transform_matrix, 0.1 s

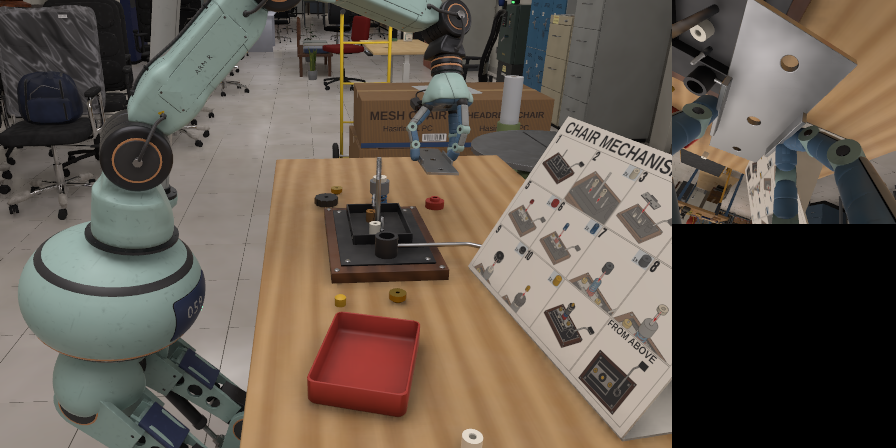R 511 155 1008, 8 -42 -90, 98 20 -1, 35, tips 0 -63 146, 6 4 147, -5 5 146. Base. Camera 454 -907 1304, -14 91 -39, 99 15 0
matrix: -0.188 0.979 0.078 0.511 0.884 0.203 -0.421 0.155 -0.428 -0.010 -0.904 1.008; gripper: 0.035; thumb: 0.000 -0.063 0.146; index: 0.006 0.004 0.147; middle: -0.005 0.005 0.146
base: 0.000 0.000 0.000

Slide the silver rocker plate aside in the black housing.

matrix: -0.190 0.978 0.086 0.553 0.883 0.209 -0.421 0.168 -0.430 -0.004 -0.903 0.960; gripper: 0.040; thumb: 0.000 -0.034 0.144; index: -0.022 -0.013 0.122; middle: 0.022 -0.013 0.122
